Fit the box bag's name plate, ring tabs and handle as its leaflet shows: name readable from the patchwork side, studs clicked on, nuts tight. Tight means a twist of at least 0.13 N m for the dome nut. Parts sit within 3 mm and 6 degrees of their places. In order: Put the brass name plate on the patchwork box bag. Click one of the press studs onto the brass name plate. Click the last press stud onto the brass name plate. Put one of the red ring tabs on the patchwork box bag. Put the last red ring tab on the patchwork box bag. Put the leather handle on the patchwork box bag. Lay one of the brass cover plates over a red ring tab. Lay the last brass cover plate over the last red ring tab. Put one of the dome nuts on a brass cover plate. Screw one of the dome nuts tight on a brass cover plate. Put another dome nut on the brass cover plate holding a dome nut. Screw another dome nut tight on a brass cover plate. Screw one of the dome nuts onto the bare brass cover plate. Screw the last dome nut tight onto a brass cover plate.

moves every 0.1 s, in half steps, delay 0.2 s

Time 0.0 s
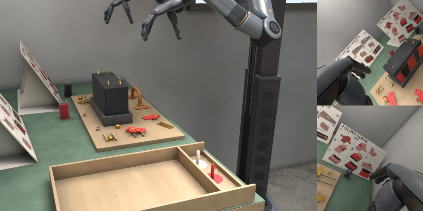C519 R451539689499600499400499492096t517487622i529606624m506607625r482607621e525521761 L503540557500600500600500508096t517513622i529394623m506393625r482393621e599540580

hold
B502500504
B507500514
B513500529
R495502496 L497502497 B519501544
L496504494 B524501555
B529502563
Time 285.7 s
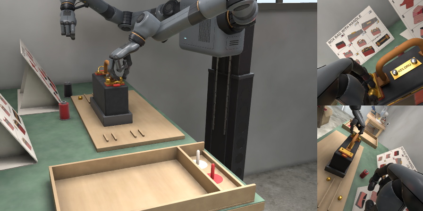C519 R399558658500600500512500401009t517529607i525564609m506544575r487540567e457544733 L465581574500600501583499555015t517468623i525436624m506438624r487458556e560505543

L500502500501384498500t500499500i500502500m500501500r500500501e410514554
L502504501499384497500t500501500i500501500m500501500r500501505
L502504501499410497500t500497500i500504500m500504500r500501510
L501504503499458497500i500504500m500504500
L502500501498488499500i500499500m500499500
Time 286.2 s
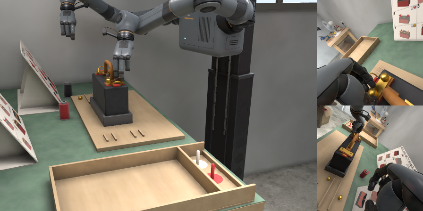C519 R399558659500600500512500401009t517529607i525564609m506544575r487540567e457544733 L464581574499600501489499599016t517469623i525437624m506436624r487459558e537508555

Lt500498499i500502499m500502499
Lt502486495i499508497m500507497r500500498
Lt502480493i499512496m500511496r500500497
L500500500500526500500t502484495i499510497m500508497e515484491
L503500499500574500500t502482494i499512497m500508497r500500497
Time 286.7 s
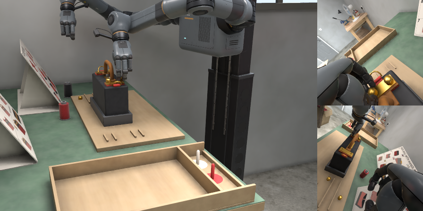C519 R399558659500600500512500401009t517529607i525564609m506544575r487540567e457544733 L464582574500600500470500596012t517467623i525437624m506438624r487460566e534510558

L503498499500604500500i499512496r500500497
L503500499500612500500t503480492i499513496m500510496e580484449
L501500498500614500500t503478491i499513495m500510495r500500497
L500500500500614500500t503476491i499514495m500512495e592494456
L503500499500614500500t501488496i499507498m500506498r500500499
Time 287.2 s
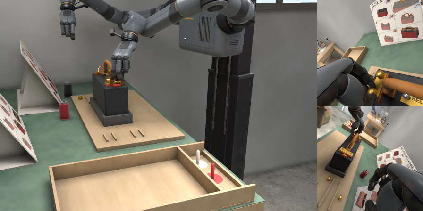C519 R399558659500600500512500401009t517529607i525564609m506544575r487540567e457544733 L464582574500600500538500593010t517465622i525439624m506440624r487460561e546505549

L503500499500614500500t500500499i500499500m500500501r500500502e580496475
L500498500501562503500t500501500i500499500m500499500r500500502
L499496502501470503500t500502500i500499500m500498500
L497496501502406501500t500502500i500499500m500498499e442502517
L495498502502386501500t500502500i500498500m500498499
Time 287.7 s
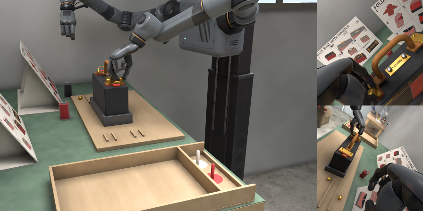C519 R399558658500600500512500401009t517529607i525564609m506544575r487540567e457544733 L465582574500600500597500524013t517467622i525437625m506439625r487460561e566504541

L497498501500384500500e407500541
L498500499500382500500
L498502499500382500500t500499500i500501500m500502500e409512555
L500504500501384498500t500500501m500501500r500500502
L499502502499410497500t500498501i499506500m500503501r500500506
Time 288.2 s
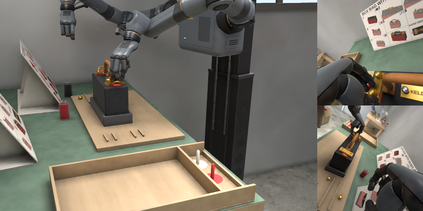C519 R399558659500600500512500401009t517529607i525564609m506544575r487540567e457544733 L464581574499600501533499594017t517469623i525434625m506436624r487459561e546506549

L501502503499456497500t500497501m500504501r500500505
L502500501498488499500t501496499i500503499m500501500
Lt502486495i499507497m500506497r500500499
L502500501500526500500t503477490i499512495m500510494r500500497
L502498501500572500500t502482493i499509496m500507496e543478469
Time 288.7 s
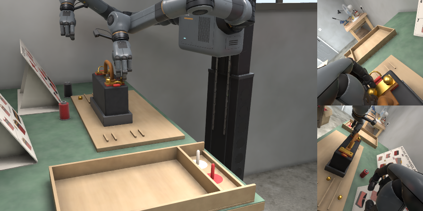C519 R398559659500600500512500401009t517529607i525564609m506544575r487540567e457544733 L464582574500600500471500596013t517468624i525438625m506438625r487460566e534509558

L503496499500604500500t502480492i499511496m500508496r500500497
L503496499500614500500t502479492i499513496m500510496r500500497e582480449
L503496499499614502500t502478491i499513496
L503496499499614502500t502477490i499514495m500511495r500500497e595494455
L503496499500588500500t503478491i499513495m500510495
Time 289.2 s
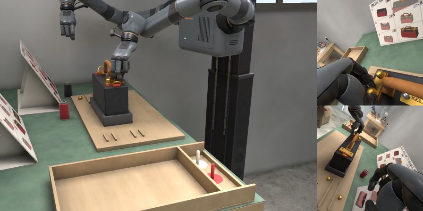C519 R399558659500600500512500401009t517529607i525564609m506544575r487540567e457544733 L464582574501600500538499592009t517465622i525438624m506439623r487460562e546506549

L501496498500542500500t503480492i499512496m500510496r500499497
Lt502481493m500509496
Li499511496m500508497r500499498
Lt502482494r500499498
L500496500t502483494i499510497m500507497
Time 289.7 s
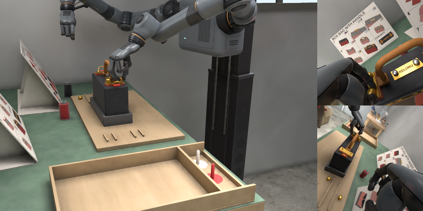C519 R399558659500600500512500401009t517529607i525564609m506544575r487540567e457544733 L465582574500600500585500552009t517465623i525439624m506439624r487459558e560505543

Lr500499499
L500494500t502484494i499509497
Lt502485495
Lm500506498
L500494500
hold
L502494501500508500500t501489497i500506498m500504498
L502496501500548500500t500496499i500502499m500502499
L503496499500576500500t500501500i500499500m500499500e544492489
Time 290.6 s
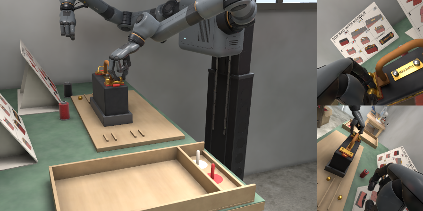C519 R398558659500600500512500401009t517529607i525564609m506544575r487540567e457544733 L464582574500600500585500553010t517466623i525439625m506439624r486457556e560505543

L503496499502514501500t500501500
L500492500502432501500t500501500i500498500m500498500
L497498503500392500500t500502500i500498500m500497500e428500524
L497502503500384500500t500503500i500498500m500497500
L497502503500384500500e404502547
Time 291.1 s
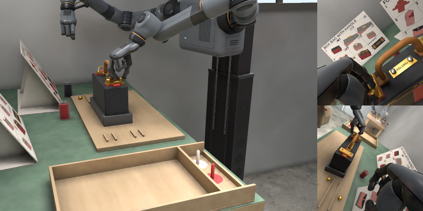C519 R399558658500600500512500401009t517529607i525564609m506544575r487540567e457544733 L465581574500600501589499546014t516468623i525436625m506438624r486457556e563505542

L500504500500384500500t500501500i500501500m500501500r500501502
L503502499498386499500i500501500m500501500r500501505e413516555
L502504501499394497500t500497500i500503500m500502500r500502510
L501504503499434497500t500495500i500505500m500504500
L501504503499476497500t500498500i500503500m500502500
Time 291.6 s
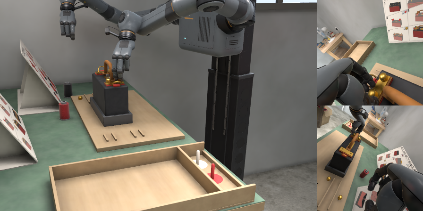C519 R399558659500600500512500401009t517529607i525564609m506544575r487540567e457544733 L464581574499600501500499600018t516471623i525436625m506436624r487458558e539507554

Lt501494499i500503499m500503499r500500501
Lt502485495i499507497m500507497r500500497
Lt502482493i499509496m500508496
L502500501500508500500t501487496i499507498m500505498r500500497
L503500499500548500500t502487496i499509498m500507498r500500497e526484481
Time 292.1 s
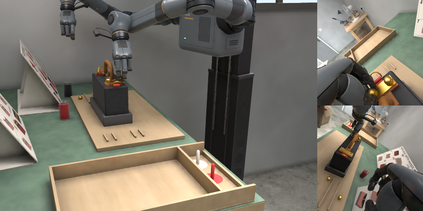C519 R399558658500600500512500401009t517529607i525564609m506544575r487540567e457544733 L464581574499600500471500596011t517467623i525438625m506438624r487460566e534509558

L503500499500590500500t502486495i499510497m500508497
L503500499500610500500t502485495i499511497m500509497r500500497
L503502499500614500500t502483494m500509496r500500497e587484449
L501502498500614500500i499511496
L501502498500616500500t501487495i499508497m500506497
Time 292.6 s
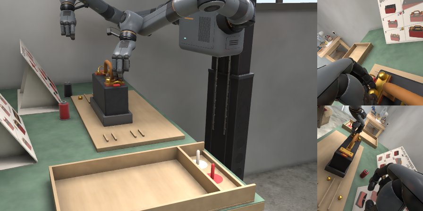C519 R399558659500600500512500401009t517529607i525564609m506544575r487540567e457544733 L464581574500600500527500596009t517465623i525439625m506439624r487459561e544506551

L503504499500616500500t501496499i500502499m500502499r500500501e584500470
L501504498500598500500t500501500i500499500m500499500
L501502498500516500500t500501500i500498500m500498500
L498500499502432501500t500502500i500498500m500498500e462502511
L497500501502392501500t500502500i500498500m500497500
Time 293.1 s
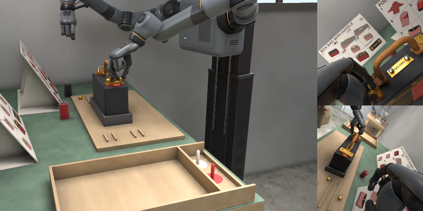C519 R399558658500600500512500401009t517529607i525564609m506544575r487540567e457544733 L465581574500600500597500524010t517466623i525438625m506439624r487459560e566504542

L497498501499384502500t500503500i500497500m500497500e411500536
L497498501500384500500t500503500i500498500
L497500501500384500500t500501500i500499500m500501500r500500502e406508552
L498502499498384499500i500501500m500501500r500500504
L497502501498392499500t500499501i500503500m500502501r500500507
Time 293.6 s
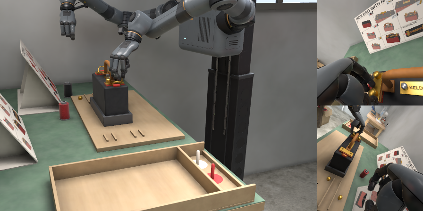C519 R399558659500600500512500401009t517529607i525564609m506544575r487540567e457544733 L464581574500600501543499590018t516469623i525434625m506435624r487459560e548505548

L499502502499432497500t500497501i500505500m500504500r500500505
L502500501i500505500m500505500
L502500501500496500500t501498499i500501499m500502499
Lt501492497i500504498m500504498r500500498
Lt501488496i500505498m500505497r500500497
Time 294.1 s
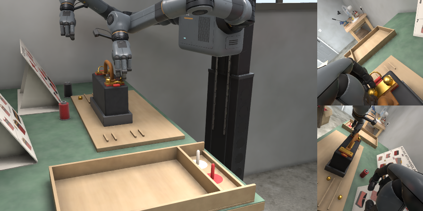C519 R398559659500600500512500401009t517529607i525564609m506544575r487540567e457544733 L464581574500600500471500596014t516468624i525438625m506438625r487460566e534510558

L500500500500508500500t501487496i499507498e504488500
L500498500500548500500t502483494i499509497m500508496r500500497
L503498499500590500500t502483494i499510497r500500497
L503498499499610502500t502482493m500509496
L503498499499614502500t502480492i499512496m500510496r500500497e587484449
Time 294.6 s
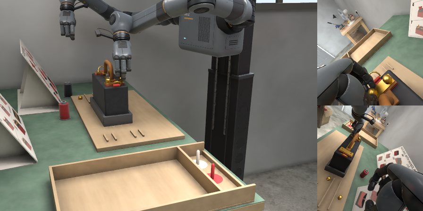C519 R398559659500600500512500401009t517529607i525564609m506544575r487540567e457544733 L464582574500600500486500599010t517466623i525438624m506439624r487459563e536508556

L501498498500614500500t503477491i499513496m500511496
L501500498500606500500i499513495m500511495r500499497
L501504498500566500500i499511496m500512495e554500478
L501508498500524500500t503485494i499508497m500510495r500499498
Lt502488495i499507497m500509495r500499498
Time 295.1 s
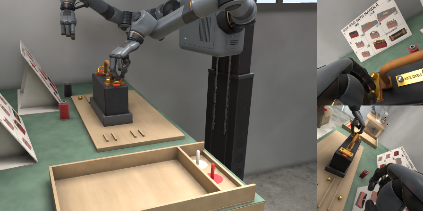C519 R399558659500600500512500401009t517529607i525564609m506544575r487540567e457544733 L464580574500600500579500561001t517459621i524443623m506440624r487459559e559505543

Lt502490496i500506498m500508496
L498500499500500500500t502492497i500504498m500507496r500499499
hold
Lm500507497
hold
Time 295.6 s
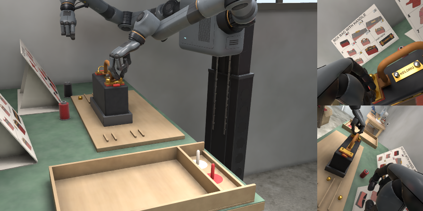C519 R399558659500600500512500401009t517529607i525564609m506544575r487540567e457544733 L465580574500600499586501552001t517459621i524442623m506440624r486458556e561504543

L500500500500500500500
hold
Li500504499
Lt501497499i500502500m500504498
Lt500502501i500500501m500502499r500500501
L500506500501526498500t500503501i500499501m500501499r500501502
L500512500501572498500t500507502i500495501m500497500r500501505
L502512501503544499500t499511502i501492501m500494501r500501505
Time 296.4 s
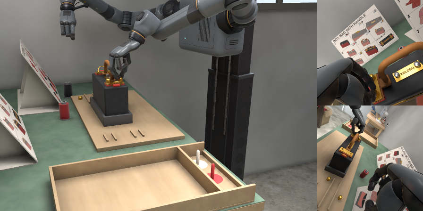C519 R399558659500600500512500401009t517529607i525564609m506544575r487540567e457544733 L464580574500600499586501551000t518459621i524443623m506441624r486457556e561504543

L502510501502460501500t500512503i501493501m500494501r500501505e478504505
L496506500500404500500t499511502i500495501r500501505e436500519
L493500501500388500500t500505501i500497500m500498500r500501505
L497496503500384500500t500501500i500499500e409502540
L499498502500384500500t500498500i500502500m500501500
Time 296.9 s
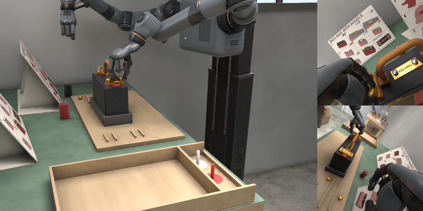C519 R399558658500600500512500401009t517529607i525564609m506544575r487540567e457544733 L465581574500600501582499557020t517471624i525434625m506435625r487459563e560505543

L500498500498384499500e412510554
L500502500498386499500i500501500
L497502501498416499500t500494500i499506500m500505500
L499502502499462497500m500505500
Lt500496499i500502499m500501499
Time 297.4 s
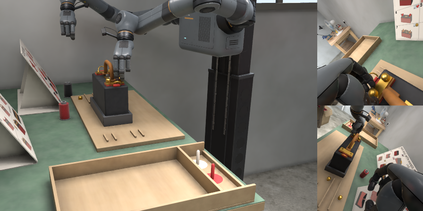C519 R399558659500600500512500401009t517529607i525564609m506544575r487540567e457544733 L464581574499600501487499599019t517471624i525435625m506435625r487460567e537508555

Lt501490496i500505497m500505497r500500498
L502498501500530500500t501492497i500504498m500503498r500500497
L500498500499576502500t501491497m500503499e546478466
L503498499499606502500t501486496i499508498m500506498r500500497
L504498500500614500500t502478492i499512496m500510496r500500497e582482449
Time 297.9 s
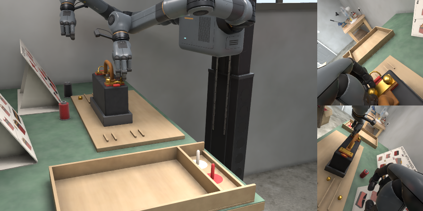C519 R399558659500600500512500401009t517529607i525564609m506544575r487540567e457544733 L464582574500600500480500598012t517466623i525438624m506438624r487460565e535510557

L503498499500614500500t503476490i499513495m500511495
L501498498500614500500t502477490r500500497e594494457
L501498498500614500500t501489496i500506498m500505498r500500499
L501498498500614500500t500501500i500499500m500499500r500500501e577496476
L501496498501554503500t500501500i500498500r500500502
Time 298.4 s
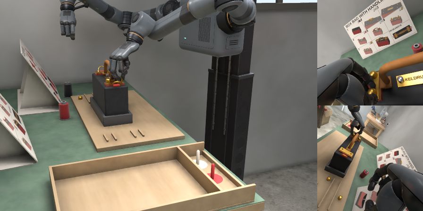C519 R399558659500600500512500401009t517529607i525564609m506544575r487540567e457544733 L464582574501600500575499566010t517465623i525439624m506439624r487460561e557505544

L498494499501460503500t500502500i500498500m500498500e483502503
L497496501502402501500t500502500i500498500m500498500e438498520
L495500502502384501500t500502500
L496500500500382500500
L498500499500384500500t500502501r500500504e404506551
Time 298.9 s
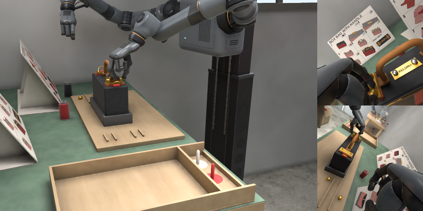C519 R399558658500600500512500401009t517529607i525564609m506544575r487540567e457544733 L465581574500600501583499556015t517468623i525436624m506436624r487460562e560505543

L500502500500384500500i500501500
L500502500498384499500i500500501r500500504
L501504503499414497500t500496500i500504500m500504500e443518542
L501502503499462497500i500505500
Lm500504501
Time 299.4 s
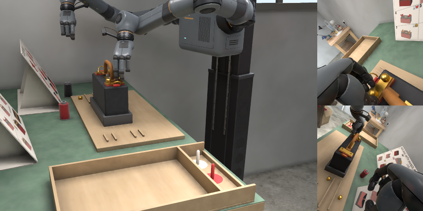C519 R399558659500600500512500401009t517529607i525564609m506544575r487540567e457544733 L464581574499600500488499599019t517470624i525435625m506435624r487460566e537509555

L502500501500498500500t500497499i500503499m500501499
Lt501488496i500506497m500504497r500500497
Lt502480493i499510497m500507496
L500500500500530500500t501487496i499507498m500504498r500500497
L501498498500578500500t501486495i499509497m500505498r500500497
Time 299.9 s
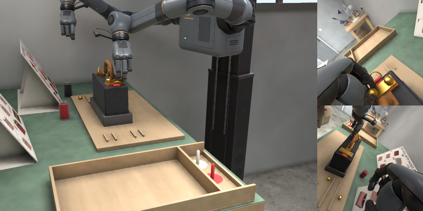C519 R399558658500600500512500401009t517529607i525564609m506544575r487540567e457544733 L464582574499600500471500596012t517467623i525438625m506438624r487460566e533509558

L503498499500606500500t502486495m500506498r500500497e571478451
L503498499500612500500t502484494i499510497m500507497r500500497
L501498498500614500500t502481493i499510497m500508497r500500497e590488451
L501498498499614502500t503479492i499512496m500509496
L503498499499584502500r500499497
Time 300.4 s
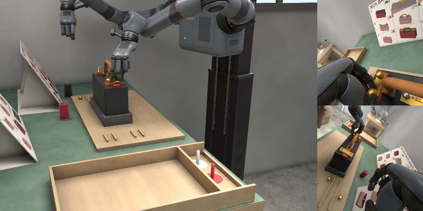C519 R399558659500600500512500401009t517529607i525564609m506544575r487540567e457544733 L464582574501600500550499587010t517465623i525438624m506439624r487460561e552506546

L501498498499538502500t503480492i499511496
Lt502481493m500508497
Lt502482493r500499499
Lt502483493i499510496m500507497
L499500497502528501500t501492498i500505499m500503499e520494496
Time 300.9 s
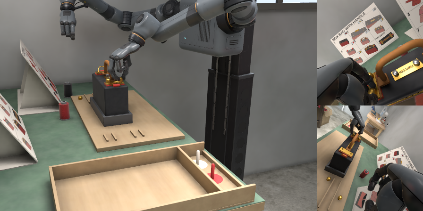C519 R399558659500600500512500401009t517529607i525564609m506544575r487540567e457544733 L465582574500600499585500552010t517465623i525439625m506439624r487459558e561506542

L501502498501576498500t501500500i500499500m500500499r500501500
L503498499500546500500t500501500m500499500
L500498500502460501500i500498500m500498500e480500506
L497498501502404501500t499502500i500498500m500498500
L497498503500386500500t500502500m500497500e415500532
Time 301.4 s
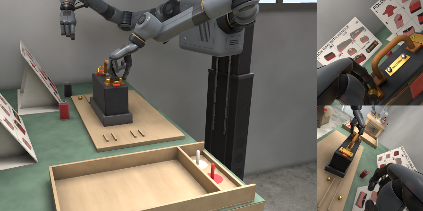C519 R399558658500600500512500401009t517529607i525564609m506544575r487540567e457544733 L465582574500600500597500525013t518467623i525437625m506438624r487459557e566505541

L497500503500384500500i500498500m500499500
L497500501498384499500t500499500i500501500m500502500e405506549
L500502500499384497500t500501500i500501500m500501500r500500504
L500502500499386497500m500499501r500501508e421520554
L501504503499416497500t500497501i500505500m500503501r500501509
